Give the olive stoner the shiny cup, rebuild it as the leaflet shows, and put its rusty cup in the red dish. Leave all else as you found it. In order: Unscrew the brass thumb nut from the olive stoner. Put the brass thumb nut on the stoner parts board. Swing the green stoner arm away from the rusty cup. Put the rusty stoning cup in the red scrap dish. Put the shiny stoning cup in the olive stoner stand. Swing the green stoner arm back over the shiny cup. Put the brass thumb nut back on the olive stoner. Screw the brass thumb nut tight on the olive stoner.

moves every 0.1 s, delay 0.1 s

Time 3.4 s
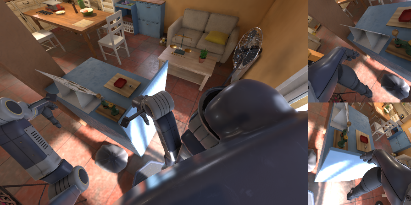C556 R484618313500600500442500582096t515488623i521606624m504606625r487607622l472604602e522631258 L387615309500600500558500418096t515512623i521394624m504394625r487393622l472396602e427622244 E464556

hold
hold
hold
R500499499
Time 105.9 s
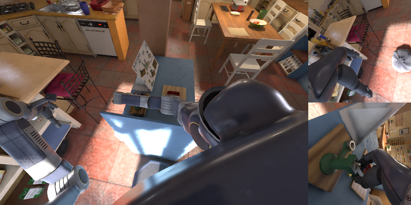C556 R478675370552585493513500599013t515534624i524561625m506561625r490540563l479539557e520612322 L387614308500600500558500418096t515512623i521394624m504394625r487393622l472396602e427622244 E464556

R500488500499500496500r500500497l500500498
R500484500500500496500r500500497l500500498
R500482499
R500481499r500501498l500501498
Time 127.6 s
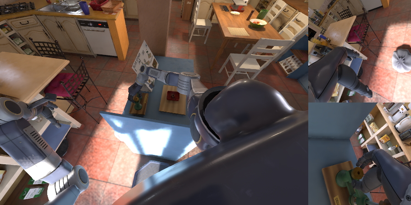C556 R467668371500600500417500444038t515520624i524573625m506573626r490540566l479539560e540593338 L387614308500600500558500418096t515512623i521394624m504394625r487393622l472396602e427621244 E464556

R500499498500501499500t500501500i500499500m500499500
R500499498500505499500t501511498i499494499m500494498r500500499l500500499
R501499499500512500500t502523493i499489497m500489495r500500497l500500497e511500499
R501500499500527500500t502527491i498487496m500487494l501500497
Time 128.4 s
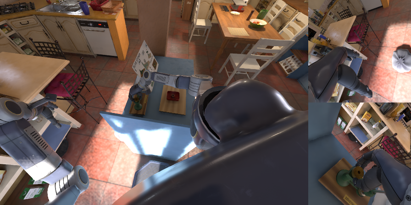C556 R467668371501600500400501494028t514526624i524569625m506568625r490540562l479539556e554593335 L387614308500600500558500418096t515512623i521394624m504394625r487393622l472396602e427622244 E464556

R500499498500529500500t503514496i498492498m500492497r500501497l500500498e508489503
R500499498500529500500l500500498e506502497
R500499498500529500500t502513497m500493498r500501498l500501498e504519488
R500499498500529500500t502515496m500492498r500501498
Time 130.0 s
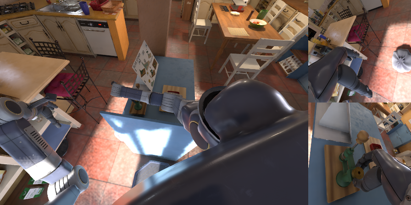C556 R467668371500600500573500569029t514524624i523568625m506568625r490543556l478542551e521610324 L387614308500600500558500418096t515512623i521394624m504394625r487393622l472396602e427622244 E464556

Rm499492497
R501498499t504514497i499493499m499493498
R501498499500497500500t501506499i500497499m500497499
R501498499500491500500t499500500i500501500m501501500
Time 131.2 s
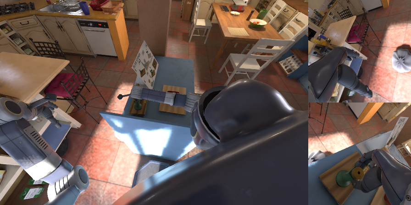C556 R467668371501600500463500593039t514520624i524573625m506574626r490543557l478541551e552610324 L387614308500600500558500418096t515512623i521394624m504394625r487393622l472396602e427622244 E464556

R501500500499459500500r500498505l500499502e516465521
R501499500499464501500l500500502
R502498501500469501500r500498503
R501498501500471500500r500500502
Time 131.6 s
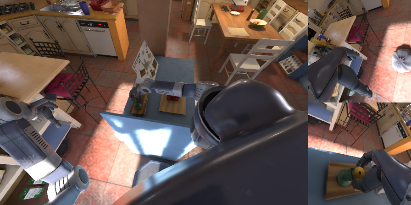C556 R467668370501600500415501553040t515520624i524574625m506575626r490540563l478540556e561597331 L387614308500600500558500418096t515512623i521394624m504394625r487393622l472396602e427622244 E464556

R500499500499470500500r500500502l501500502
R499499499499468501500
R499499499500467501500l500500502
R500499498500464500500l500500501
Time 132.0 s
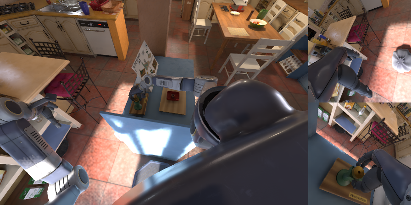C556 R468668371501600500401501510040t515519624i524574625m506575626r490540566l479540558e557594334 L387614308500600500558500418096t515512623i521394624m504394625r487393622l472396602e427622244 E464556

R500499498500456500500e458495512
R499498499500455500500
R498498499500472501500
hold
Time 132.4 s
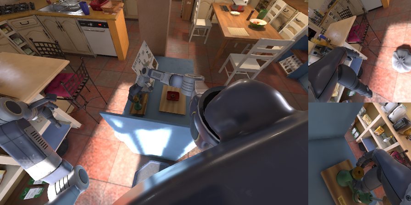C556 R467668371501600500412501452040t515519624i524574625m506575626r490540566l478540559e542593338 L387614308500600500558500418096t515512623i521394624m504394625r487393622l472396602e427622244 E464556

R502499498
hold
Rt500505500i500496500m500494500
R501499499
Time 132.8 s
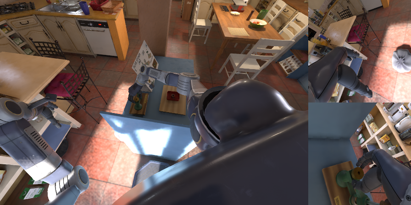C556 R467668371500600500417500445040t515519624i524574625m506575626r490540566l478540559e539593338 L387614308500600500558500418096t515512623i521394624m504394625r487393622l472396602e427622244 E464556

Ri500496500m500494499
Rt500500499i500501500m500499499
R501499499501501500500t501514497i499494499m500493498r500500498l501500499
R501499499501505500500t502528491i499488497m499487495r500500497l501500497
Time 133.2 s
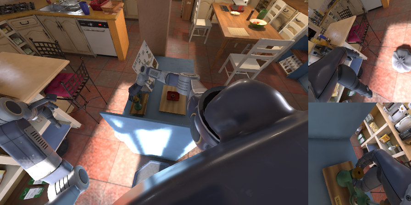C556 R467668371500600500417500445033t515523624i524570625m506570625r490540566l478540559e540593338 L387615308500600500558500418096t515512623i521394624m504394625r487393622l472396602e427622244 E464556

R501499498500513500500t503535487i498483495m499482493r500500497
R501499499500528499500t503532488r500500497l500500498e529504494
R501499499500541499500t503529490i498486496m500483494r500500497l500500498
R501499499501542500500t503526492i499487497m500484495r500500497l500501498e534500492
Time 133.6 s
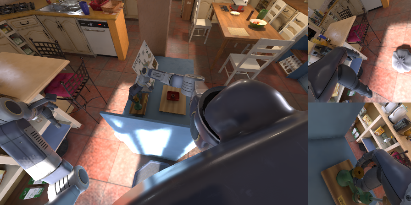C556 R468668371501600500406501465028t515526624i524569625m506569625r490540563l479540556e547594336 L387614308500600500558500418096t515512623i521394624m504394625r487393622l472396602e427622244 E464556

R501499499501536501500t502522493i499489497m500487496r500500497l501501498
R501500499500532501500t502518495i499491498m500489496r500501497l500501498
R501500499500532500500t502514496i498493498m500491497l500501498e510504494
R501500498500532500500t501511498i499495499m500492498r500501498l500501498e506518487
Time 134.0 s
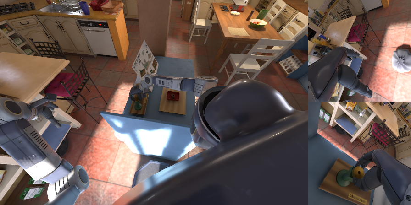C556 R468668371500600500402500520028t515526624i524569625m506570626r490540559l479541553e559593334 L387614308500600500558500418096t515512623i521394624m504394625r487393622l472396602e427622244 E464556

R500500498500532500500t501510498r500501498
R501500499500533500500t501512497i499494499m499491497
R501500499500539499500t502512497r500501499
R501499499500545499500r500502499
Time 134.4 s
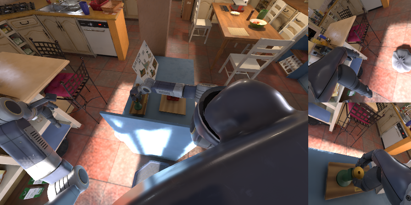C556 R467668371500600500422500563029t515525624i524569625m507570626r490541557l478542551e561602328 L387614308500600500558500418096t515512623i521394624m504394625r487393622l472396602e427622244 E464556

R501499500501550499500
R501500500501554499500t501513497e457518493
R501499500501555499500
R501499500501555499500e446500505
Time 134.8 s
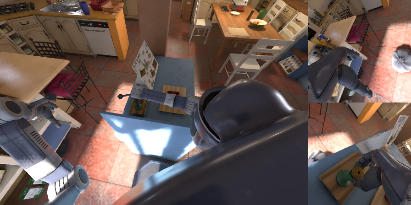C556 R467668371500600499484501599029t516525624i524569625m506569625r490543556l478542551e548614321 L387614308500600500558500418096t515512623i521394624m504394625r487393622l472396602e427622244 E464556

R502499499501556500500t501514496
R502499500501556500500e443487506
R501499499500541499500
R501499498500518499500t501516497m500493498
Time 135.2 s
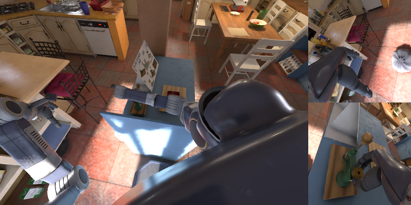C556 R468668371500600500563500578029t515524624i524568625m506568625r490543556l478542551e525612323 L387614308500600500558500418096t515512623i521394624m504394625r487393622l472396602e427622244 E464556

Rt501517496i499494498
Rm500492497
R502499499t501515496
R502499499500497500500t500507499i500497500m500496499
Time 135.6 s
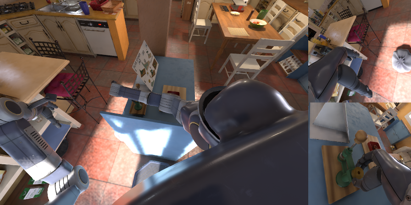C556 R468668371500600500575500567029t515525624i524568625m506569625r490543556l478542551e520610323 L387614308500600500558500418096t515512623i521394624m504394625r487393622l472396602e427622244 E464556

R502499499500492500500t500499500i500500501m500501500
R502499499500477500500t500499500i500502500m500502500
R502500499500459500500t499498500i500503500m500503500e541510498
R502500499500448500500t499497500i500504500m500504500
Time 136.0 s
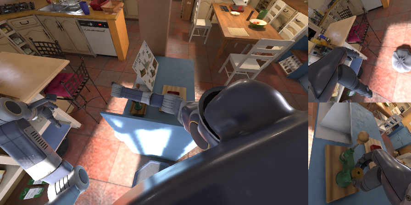C556 R468668371501600500563500578033t516522625i524569626m506570625r490543556l478542551e525612323 L388615308500600500558500418096t515512623i521394624m504394625r487393622l472396602e427622244 E464556

R501500499500445500500i500503500m500504500e553504495
R500500498499444500500t500498500
R500499498499444500500r500499504l500498502e546490501
R500499499500448501500i500501500l501498503
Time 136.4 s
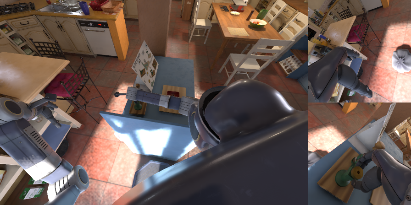C556 R468668371501600500487500599039t515520625i524573626m506574626r490543556l478542551e546614321 L387614308500600500558500418096t515512623i521394624m504394625r487393622l472396602e427622244 E464556

R500499499500453501500r500498507l500498505e529473516
R500499499499457501500l500500504
R501499500499462501500r499500503l500500502
R501498500500466501500r500500502l500500502
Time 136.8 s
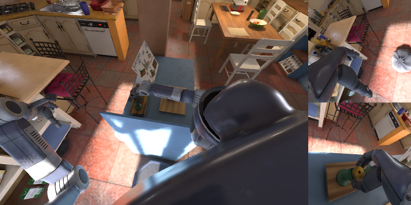C556 R467669371502600500425501566040t515519625i524574626m506575626r490541563l478539556e560604326 L387614308500600500558500418096t515512623i521394624m504394625r487393622l472396602e427622244 E464556

R500498500500468501500r500500502
R499498500500469501500l500500502
R499498500499467500500
R499498499499465500500r500499501l501500501
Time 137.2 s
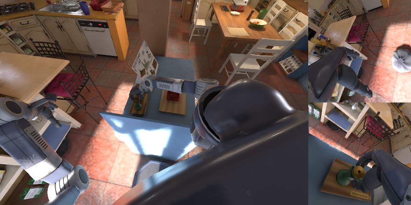C556 R468669371501600500403501523040t515519625i524574626m506575626r490541565l478539558e559596332 L387614308500600500558500418096t515512623i521394624m504394625r487393622l472396602e427622244 E464556

R500499498500462501500
R500500498500456500500
R500499499500457500500e451488515
R499498498500474501500
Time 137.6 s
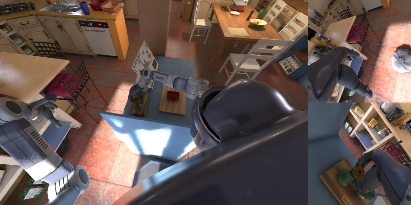C556 R468669371501600500406501465040t515519625i524574626m506575626r490540566l479539559e547596335 L387614308500600500558500418096t515512623i521394624m504394625r487393622l472396602e427622244 E464556

hold
R501498498
hold
R501499499t500505500i500495500m500495500
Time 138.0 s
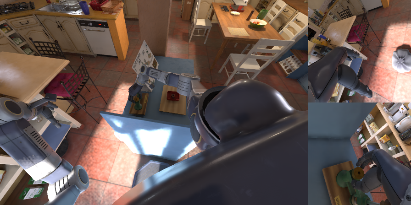C556 R468668371500600500417500445040t515519625i524574626m506575626r490540566l479539559e540594337 L387614308500600500558500418096t515512623i521394624m504394625r487393622l472396602e427622244 E464556

hold
Rt499505500i500494500m500495500
Rt500502499i500499499m500499499
R501499499500501500500t500511498i499496499m500495498r500501498l500500499
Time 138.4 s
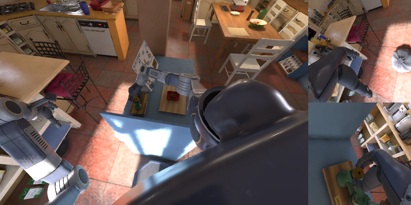C556 R467668371500600500417500445032t515523625i524569626m506570626r490540566l479539559e540594338 L387614308500600500558500418096t515512623i521394624m504394625r487393622l472396602e427622244 E464556

R501499499500506500500t501521494i499491497m500491496r500500497l500500497
R501499499501515500500t502527491i498486496m500487495r500500497
R501500499501531500500t503525492i498487497r500500497l501500497
R501499499501543500500i498487497m499487496r500500497e539505490
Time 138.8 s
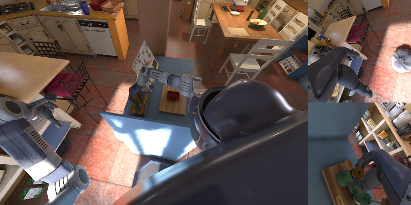C556 R468668371501600500411501454028t515526624i524568625m506570625r490540563l479539557e544595337 L387614308500600500558500418096t515512623i521394624m504394625r487393622l472396602e427622244 E464556

R501499499500542500500t503523493r500500497l501501498
R501499500500538501500t502521494i498488497m500488497r500500497l500500498
R500500499500535500500t502516495i498491497m500491497l500500498e516503492
R500500499500534500500t501514496i498492498m500492498r500501497l500500498e509516486
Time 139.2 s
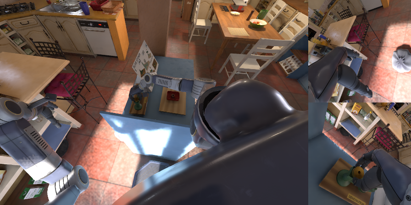C556 R468668371501600500401501513028t515526624i524568625m506569625r491540560l479540554e558596333 L387614308500600500558500418096t515512623i521394624m504394625r487393622l472396602e427622244 E464556

R501499499500534500500t501512497i499493499m500493498l500501498e503523482
R501499499500534500500t501514497i499492499
R500500499501537500500i499491498m500492497r499501499l500501499
R501499500501543499500t501513497i499492498l500501499
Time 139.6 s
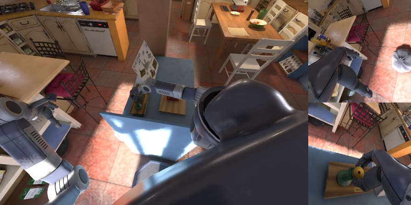C556 R467668371500600499419500559029t515526624i524569626m506570625r491541557l479541552e560604326 L387615308500600500558500418096t515512623i521394624m504394625r487393622l472396602e427622244 E464556

R501499500501548499500t502511497i499494498m500494498r499501499e470526485
R501499500501552500500t501510497r500502499
R501499500501554500500e454510500
R501499500501555499500t501513497
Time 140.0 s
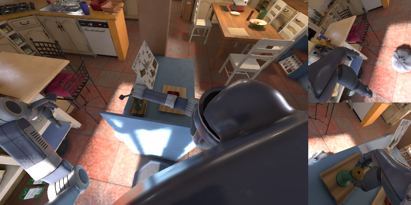C556 R467668371500600500477500597029t516525624i525568625m506569625r490542556l478542551e549616318 L387614308500600500558500418096t515512623i521394624m504394625r487393622l472396602e427622244 E464556

R502499500501555499500t502518496i498491498m500492498e445492510
R502498500500555500500t502521494i498490498m500491497
R502498499500549500500i498491498m500492497
R502499498500528500500t501518495i498493498m500494498
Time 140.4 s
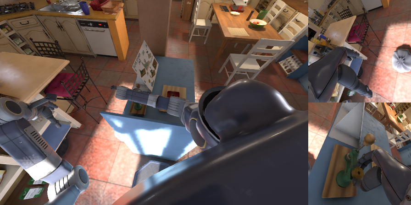C556 R468668371500600500556500583028t516524624i524567625m506568625r490543556l478542551e527614321 L387614308500600500558500418096t515512623i521394624m504394625r487393622l472396602e427622244 E464556

Rt501516496
R502498499500501500500t501514496i499493498m500494498
hold
Rm500495498
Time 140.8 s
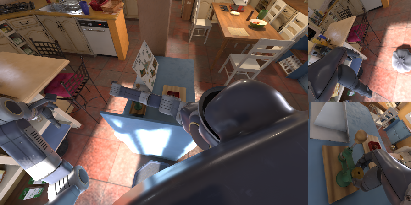C556 R468668371500600500575500566029t516525624i524568625m506568625r490543556l478542551e520612321 L388614308500600500558500418096t515512623i521394624m504394625r487393622l472396602e427622243 E464556

Rt501515496
Rt501516496m499494498e501493507
Rt501517496i498492498m499493498e502490511
Re501491510
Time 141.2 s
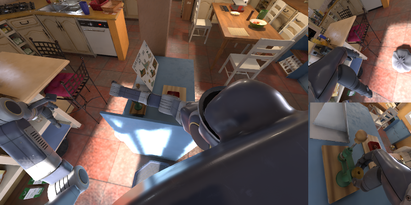C556 R468668371500600500575500567029t516525624i524568625m506569625r490543556l478542551e520611322 L388615308500600500558500418096t515512623i521394624m504394625r487393622l472396602e427622244 E464556

Rm500493498
hold
hold
R502499499500495500500t500510498i499495499m500496499
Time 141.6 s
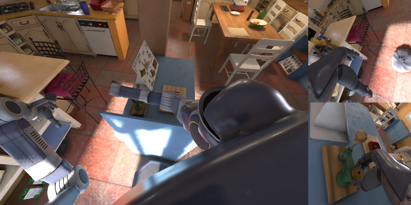C556 R468668371500600500575500567028t516525624i524568625m506568625r490543556l478542551e520609325 L387614308500600500558500418096t515512623i521394624m504394625r487393622l472396602e427622244 E464556

R502499499500487500500t500502500i500499500m500499500
R502499499500470500500t500499500i500501500m500501500e529505501
R502499499500453500500t499498500i500503500m500503500
R501499499500446500500t499497500i500504500m500504500e553505498
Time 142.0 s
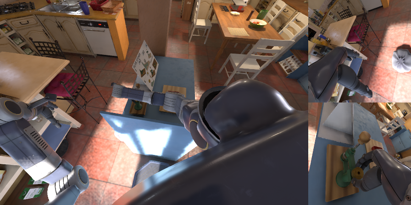C556 R468668371500600500557500582031t517523625i524569625m506569625r490543556l478542551e527610325 L388614308500600500558500418096t515512623i521394624m504394625r487393622l472396602e427622244 E464556

R501500499500444500500t499498500i500504500m500504500
R500500499499444500500e550491501
R500500498500445500500m500502500r500498504l500499503e544481507
R500499498500450501500t499499500i500501500r500499503
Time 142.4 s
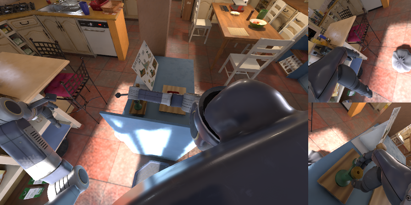C556 R467668371501600500479500598038t516520625i524573625m506573625r490543556l478542551e549610324 L387614308500600500558500418096t515512623i521394624m504394625r487393622l472396602e427622244 E464556

R499499498499454501500m501501500r500498506l501498506
R500499499499459501500r500499505e513462522
R500498500500466501500r500500504l500500503
R500497501500471501500r500500502l500500502
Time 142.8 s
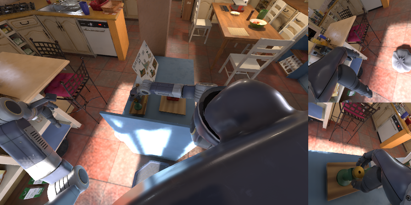C556 R468669371501600500421501562040t515519625i524574625m506575625r490541562l479539557e560598331 L387614308500600500558500418096t515512623i521394624m504394625r487393622l472396602e427622244 E464556

R500498500500472501500r500500502l500500502
R500498500500471501500
R500498499500469500500r500500502
R499499498500467500500r500499501
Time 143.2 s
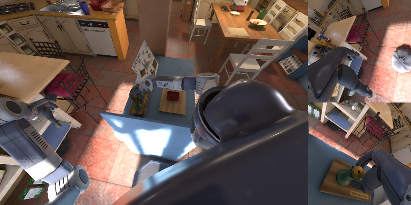C556 R468669371501600500403501523040t515519625i524574625m507575625r490541565l478539559e559591335 L387615308500600500558500418096t515512623i521394624m504394625r487393622l472396602e427622244 E464556

R499499498500465500500
R500499499500458500500e461499510
R500499498500455500500
R499498498500470501500
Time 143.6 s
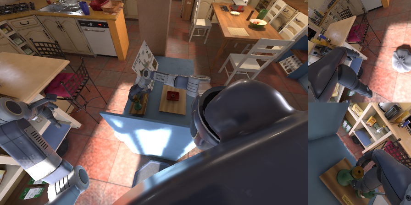C556 R468669371501600500405501468040t515519625i524574625m507575625r490540566l478539559e548594337 L387614308500600500558500418096t515512623i521394624m504394625r487393622l472396602e427622244 E464556

hold
R501499499500498500500
hold
hold
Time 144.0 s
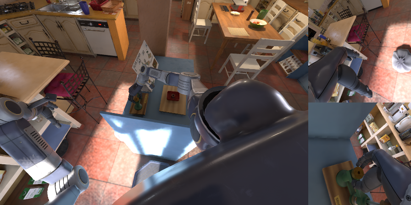C556 R468668371500600500417500444040t515519625i524574625m507575625r490540566l478539559e540592338 L387614308500600500558500418096t515512623i521394624m504394625r487393622l472396602e427622244 E464556

hold
hold
Rt500506500i500495500m500495500
R500499498
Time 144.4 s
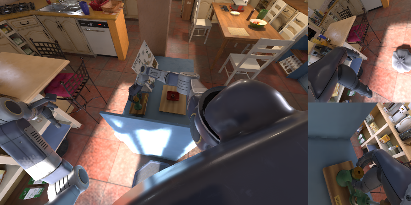C556 R468668371500600500417500444040t515519625i524574625m507575625r490540566l478539559e539592338 L387614308500600500558500418096t515512623i521394624m504394625r487393622l472396602e427622244 E464556

Rt500505500i500495500m500495500
R500499498500501500500t500506499m500497499
R500499498500505500500t501519495i499492498m499492497r500500498l501500498
R501500498500512500500t503529490i498487496m499487495r500500497
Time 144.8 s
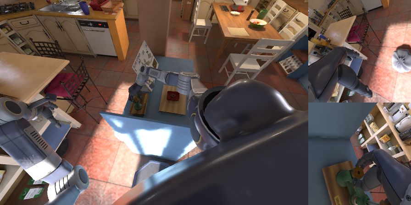C556 R467668371500600500417500445032t515524625i524570626m507570626r490540566l478539559e539592338 L387614308500600500558500418096t515512623i521394624m504394625r487393622l472396602e427622244 E464556

R501500499501527499500t503525492i498489497m499489496r500500497l501500497e528503495
R500499499501540499500t503523493i499489497r500500497
R500499499501541501500t501514496i499492498m500492498r500500497l500500498e535498493
R500499499500535501500r500500497l500500498
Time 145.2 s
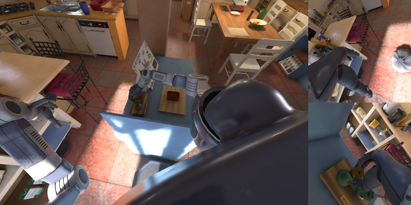C556 R468669371502600501402502479028t515526624i524569625m506569625r490540563l479540556e551594336 L387614308500600500558500418096t515512623i521394624m504394625r487393622l472396602e427622244 E464556

R500499499500531500500t501513497i499493499m500493498r500500497l500500498
R500499499500529500500t502512497i499494499m500494498r500501497l500501498e509491501
R500499499500529501500l500501498e507503496
R500500498500529501500t502512498r500501498l500501498e504520488
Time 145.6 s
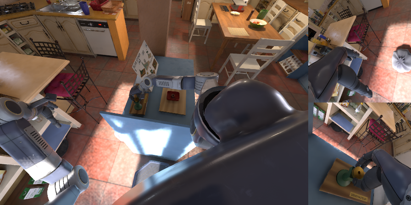C556 R467669371501600500404501527029t515525624i524569625m506569625r490540559l479540553e559590335 L387614308500600500558500418096t515512623i521394624m504394625r487393622l472396602e427622244 E464556

R500499499500529500500t502511498i499495499
R500499499500531499500t502513497i499494498r499501499l500501499
R500500499500538499500t502514496m500493498
R500499499501546500500t502513497i499494499m500494498r500501499
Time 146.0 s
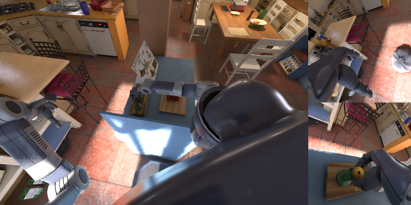C556 R467668371500600500425501566029t515525624i524569625m506569625r490541557l478541552e560599329 L387614308500600500558500418096t515512623i521394624m504394625r487393622l472396602e427622244 E464556

R500499499501551500500t502515496i499493499m500493498r500502499e466529485
R501499500501554500500t503519495i499491498m500491497
R501499500501556499500t503518495e448509500
R501499500501556499500t502517496i499492498m499492498
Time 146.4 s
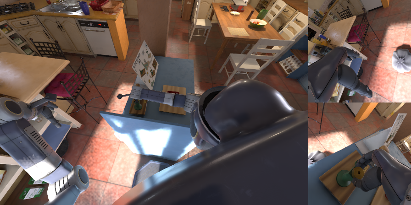C556 R467668371499600500488500599029t515525624i524568625m507569625r490543556l478542551e547612323 L387614308500600500558500418096t515512623i521394624m504394625r487393622l472396602e427622244 E464556

R501499500500556499500t502516496i499493498m499493498e441493505
R501499500500554499500i499494498
R501498499500537499500t502515496m500494498
R501498498500515499500t503515497i499495499m500495498
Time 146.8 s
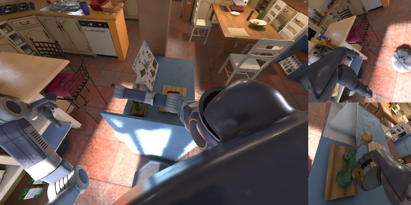C556 R467669372500600500565500576029t514524624i524567625m506568625r490543556l478542551e524611324 L387614309500600500558500418096t515512623i521394624m504394625r487393622l472396602e427622244 E464556

Rt503513497i499495499
Rt503511498i499496500m500495499
Rt502509498i499496499m500496499
R501499499500496500500t500504499i500498499m500498499
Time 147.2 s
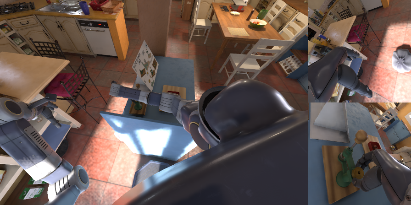C556 R467668371500600501574499567030t515524624i524568625m506569625r490543556l478542551e520610324 L387614308500600500558500418096t515512623i521394624m504394625r487393622l472396602e427622244 E464556

R501499499500490500500t499500500i500500499m500501500
R502499499500474500500t499498500i500502500m500502500e526505502
R501499499500456500500t499498500i500503500m500503500
R502500498499447500500t499497500i500504500m500504500e552507497
